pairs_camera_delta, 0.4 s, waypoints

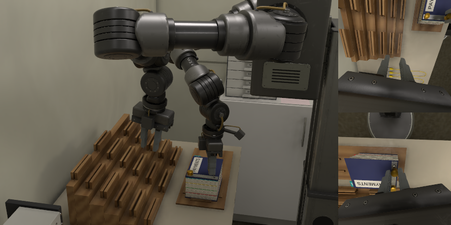R 138 184 1408, 0 92 38, 5 38 -92, 19. L -56 95 1267, -11 87 48, 92 27 -28, 28. Base. Camera 830, 0 -92 -38

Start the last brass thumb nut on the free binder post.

R: position x=+6 y=+2 z=+1 rotation rx=+0.0 ry=-0.1 rz=-0.1 grip=-19 | L: position x=+1 y=+0 z=+1 | base forward=+0 left=+0 turn_left=+0.0
